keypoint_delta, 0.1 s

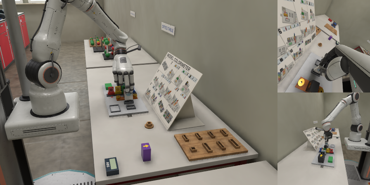R -61 496 1184, 3 100 -2, 18 -2 -98, 4, tips 21 53 176, 34 77 178, 9 79 178, -15 61 79, -32 60 72. Base. Camera 592, 0 40 92, 100 1 0

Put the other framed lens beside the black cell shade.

R500500498502499496500500505t502518494i498490496m499493496r500500499l501500500 B500500500
